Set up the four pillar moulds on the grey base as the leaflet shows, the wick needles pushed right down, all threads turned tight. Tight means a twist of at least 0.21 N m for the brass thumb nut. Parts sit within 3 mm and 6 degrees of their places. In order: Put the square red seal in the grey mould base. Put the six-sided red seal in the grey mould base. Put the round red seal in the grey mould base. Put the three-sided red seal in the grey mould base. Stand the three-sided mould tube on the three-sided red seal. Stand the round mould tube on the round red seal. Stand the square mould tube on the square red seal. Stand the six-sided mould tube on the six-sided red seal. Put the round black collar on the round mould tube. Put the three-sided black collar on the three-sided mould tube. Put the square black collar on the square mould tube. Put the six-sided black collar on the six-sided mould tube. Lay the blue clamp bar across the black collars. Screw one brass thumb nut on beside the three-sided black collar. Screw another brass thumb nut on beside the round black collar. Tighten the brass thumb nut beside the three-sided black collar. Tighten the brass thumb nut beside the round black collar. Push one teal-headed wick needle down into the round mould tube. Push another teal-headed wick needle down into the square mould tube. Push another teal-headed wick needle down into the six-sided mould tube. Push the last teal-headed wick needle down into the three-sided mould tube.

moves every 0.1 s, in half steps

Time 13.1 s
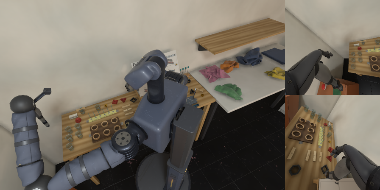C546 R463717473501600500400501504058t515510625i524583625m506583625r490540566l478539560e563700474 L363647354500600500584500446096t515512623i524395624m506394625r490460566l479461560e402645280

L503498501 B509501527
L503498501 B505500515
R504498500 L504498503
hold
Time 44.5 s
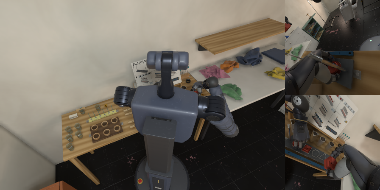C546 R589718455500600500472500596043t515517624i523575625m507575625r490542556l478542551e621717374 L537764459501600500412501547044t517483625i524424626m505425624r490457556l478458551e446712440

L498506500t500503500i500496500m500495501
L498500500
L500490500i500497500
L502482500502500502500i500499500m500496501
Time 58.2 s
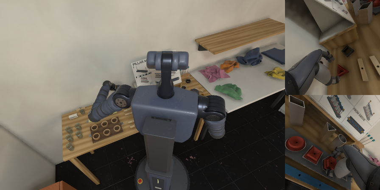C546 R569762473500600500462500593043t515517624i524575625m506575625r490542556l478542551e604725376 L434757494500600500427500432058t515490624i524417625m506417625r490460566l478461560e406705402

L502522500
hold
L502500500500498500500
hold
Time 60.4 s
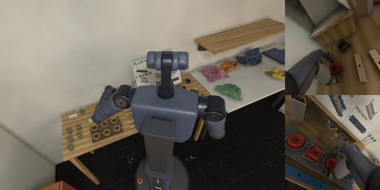C546 R569764473501600501462499592050t515512625i524578625m506577624r490542556l478542551e603726376 L435768494500600500427500431058t515490624i524417625m506417625r490460566l478461560e410709402

R502482498496500503500m500504501
R502484500t500501500r500499502l500499501
Ri500501501r500497503l500499503
Rr500498506l500499503
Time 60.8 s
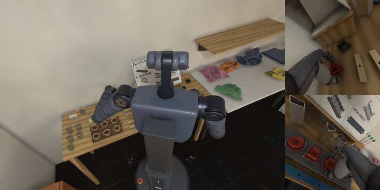C546 R570761473500600500462500592051t515513625i524579625m506579625r490540558l478541553e604725376 L435768494500600500427500431058t515490624i524417625m506417625r490460566l478461560e410709402

Rr500499504l501498506
Rt500505500i500495500m500497501r500500507l501499506
R500500500500502500500m500496501l501499505
Rt500505500i500495500m500496501
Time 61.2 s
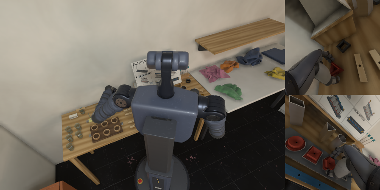C546 R570761473500600500462500593044t515517625i524575626m506576626r490540566l479539559e604725376 L435768494500600500427500431058t515490624i524417625m506417625r490460566l478461560e410709402

Rt500501500i500498500m500499500
Rt500506499i499496499m500497499r500500499l500500499
R500510498500498500500t500507499i499495499r500500497l500500498 L500500500
R500520498t500507499i500495499m500496499l500500497
R502528498i500495499r500500497
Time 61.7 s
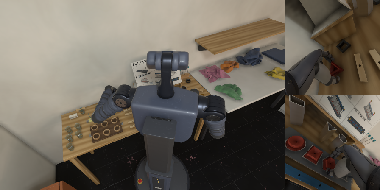C546 R569762473500600501462499592039t515520624i523573625m506574625r490540564l479539558e604725376 L435768494500600500427500431058t515490624i524417625m506417625r490460566l478461560e410709402

R502532498t501506499r500500497l501500497
R502532498l501501498
R502530498r500501498
R501516496t501507500l500501499
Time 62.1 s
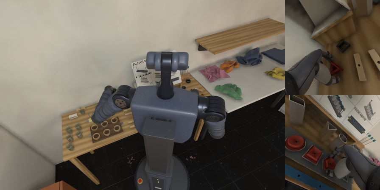C546 R569763473500600501462499592039t515519623i524572625m506573625r490540561l479540555e604725377 L435768494500600500427500431058t515490624i524417625m506417625r490460566l478461560e410709402

R503504495e495504493
R502500498
R502500498
R502500498m500497499
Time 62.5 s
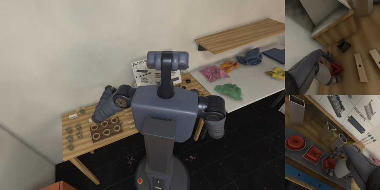C546 R570762473500600500462500592037t515520624i524572625m506573625r490541560l479540555e603726376 L435768494500600500427500431058t515490624i524417625m506417625r490460566l478461560e410709402

Rt500508499i500495500m500497500r500501499l500500499
Rt500506499r500501498l500501498
Rt500504499i500496500m500498500
R502498498t500503500i500498500m500499500 Lt500495500i500505500m500504500
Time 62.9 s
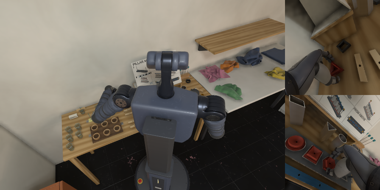C546 R570762473500600500462500592036t515521624i524571625m507572625r490542559l479541553e603726376 L435768494500600500427500431058t515490624i524417625m506417625r490460566l478461560e410709402

R507476493t500501500i500499500r500500501l500499501 Lt500488500i500512500m500512500
R516448487500502500500t500499500i500501500m500501500 L500500500t500488500m500512500
R539422476500504500500t500496500i500501499m500502499 L500500500t501492499i500503500m500503499r500500499l501500499
R559410463500504500500t500494500i500506500m500505500r500500502l500500502 Lt501483497i499506499m500505498r500500497l501500497
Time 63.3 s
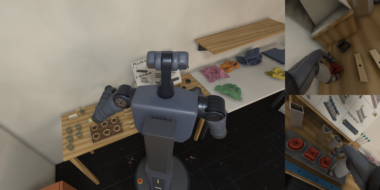C546 R574752470500600500463500593038t515520624i524572625m507573625r490542560l478540554e607724375 L435768494500600500427500431040t515481625i524426625m506426625r490460566l479461559e410709402

R568406455500506500500r500498503l501499504 Lt503472492i498512497m500510496
R570404455500506500500r500498503 Lt502473492i498515497m500513496r500500497
R570402455498506500500i500502500r500499503 Lt502473491i498518496m500516495r500500497l501500498
R570402455498506500500m500501500l500500502 Lt502476493m500514496l501500498
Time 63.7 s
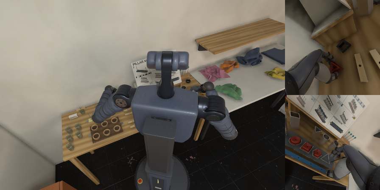C546 R589731460500600501467499594046t515516624i524577626m507577625r490540563l479539558e620718370 L435768494500600500427500431034t515476624i525425625m506428624r490460562l479461556e410709402

R572402455498506500500r500500502 Lt502478494m500512497r500500497l500500498
R570404457498504500500r500500502e549462490 L502496498t502479494i497513497m500510497r500500497l500500498
R563412462500504500500l500500501e540466494 L505474495500498500500t501482495i498510498m501507498l500500498
R554426467500504500500 L510448488t501486497i498509499m501506499r500499497l500499498
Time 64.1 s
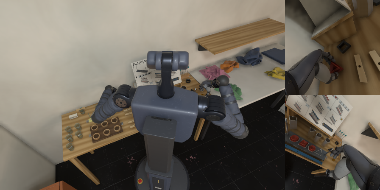C546 R603711451500600501471499596047t515516624i524578625m507578625r491540565l479539559e630710367 L436766494500600500428500431035t515477624i525426625m505429624r490460559l479461554e409708402

R533456479 L522422474500496500500t501488497i498508499m501505499l500499498e477484471
R513482492 L536402460500492500500t501489498i498507499m501504499e476482463
L543394453500490500500t501490498r499499499l500499499e478480465
L546392455498492500500
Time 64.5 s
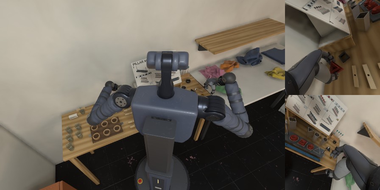C546 R608705448500600500472500596047t515516624i524578625m507578625r491540566l479539560e634707367 L442746486500600501431500427036t515478624i525426626m506428625r490459557l479460552e404704394

L546392455498492498500r499499499l500499499
R500500500 L544394455500492498500t500488498r500498499
L540406459500492500500
L533424467498494500500
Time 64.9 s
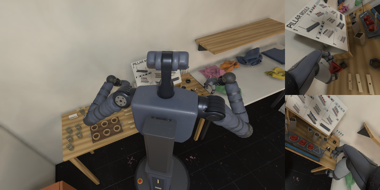C546 R608705448500600500472500596047t515516624i524578625m507578625r491540566l479539560e634707367 L452724477500600501436500423036t515478624i525426626m506428625r490457556l478459551e401700392

L519456481
L505484493
L500498500
hold
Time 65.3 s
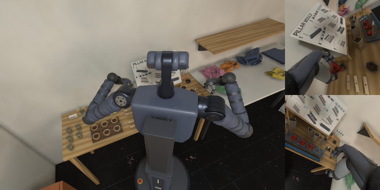C546 R608705448500600500472500596047t515516624i524578625m507578625r491540566l479539560e634707367 L454718474500600500437500422036t515478624i525426626m506428625r490457556l478459551e400698394

hold
Lt501489498
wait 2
B500500501
B500500505
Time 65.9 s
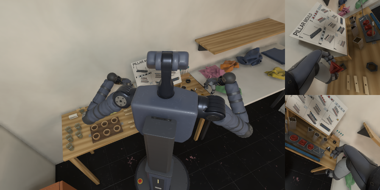C546 R608705448500600500471500596047t515516624i524578625m507578625r491540566l479539560e634707367 L454718474500600500437500422036t515478624i525426626m506428625r490457556l478459551e400698394

B500500512
B500500519
B500500524
R498500500 L498498498 B500500530
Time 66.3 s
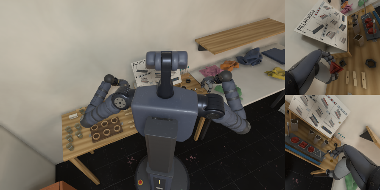C546 R602705454500600500466500594047t515516624i524578625m507578625r491540566l479539560e633707373 L447718470500600500442500419036t515478624i525426626m506428625r490457556l478459551e398698388

B500500536
B500500541
R498500502 B500500546
L498500500500498500500 B500500551
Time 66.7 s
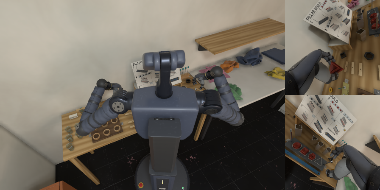C546 R589705464500600500454500589047t515516624i524578625m507578625r491540566l479539560e630707387 L434717460500600500453500412036t515478624i525426626m506428625r490457556l478459551e396698373

B500500556
B500500560
L500500498 B500500565
B500500569
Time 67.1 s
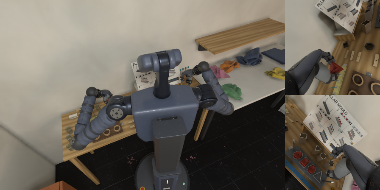C546 R568705476500600500438500579047t515516624i524578625m507578625r491540566l479539560e624707407 L416718443500600500471500404036t515478624i525426626m506428625r490457556l478459551e395698351

B500500572
B500500575
B500500578
B500500580
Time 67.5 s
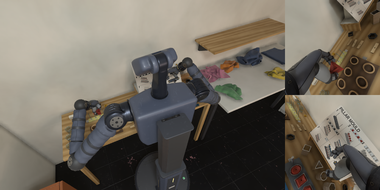C546 R540705485500600500422500562047t515516624i524578625m507578625r491540566l479539560e610707430 L400718418500600500494500400036t515478624i525426626m506428625r490457556l478459551e401698324

B500500582
B500500584
B500500585
R498498499 B500500585
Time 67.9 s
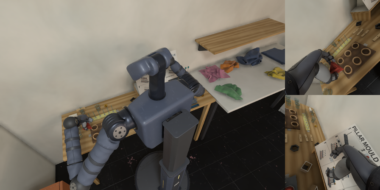C546 R508705487500600500409500541047t515516624i524578625m507578625r491540566l479539560e590707452 L389718386500600500519500402036t515478624i525426626m506428625r490457556l478459551e413698296

B500500586
B500500586
B500500585
B500500583
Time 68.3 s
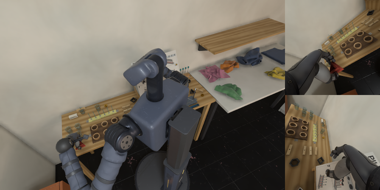C546 R475705480500600500401500516047t515516624i524578625m507578625r491540566l479539560e563707467 L386718353500600500543500410036t515478624i525426626m506428625r490457556l478459551e433698272

B500500582
B500500580
B500500578
B500500575
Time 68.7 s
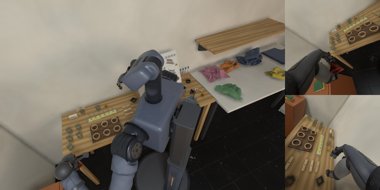C546 R448705467500600500400500492047t515516624i524578625m507578625r491540566l479539560e536707476 L392718322500600500564500423036t515478624i525426626m506428625r490457556l478459551e457698254

B500500571
R503500501 B500500567
B500500564
B500500560
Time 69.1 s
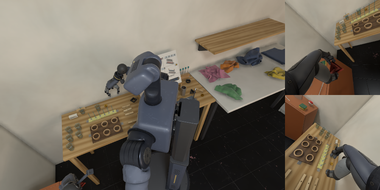C546 R428705451500600500404500472047t515516624i524578625m507578625r491540566l479539560e512707477 L402718298500600500578500437036t515478624i525426626m506428625r490457556l478459551e480698244

B500500555
B500500550
B500500545
B500500540
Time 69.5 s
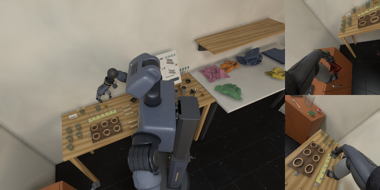C546 R415705437500600500409500458047t515516624i524578625m507578625r491540566l479539560e494707475 L412718281500600500586500449036t515478624i525426626m506428625r490457556l478459551e498698240

R500500502 L500500502 B500500534
B500500528
B500500522
R502500502 B500500516
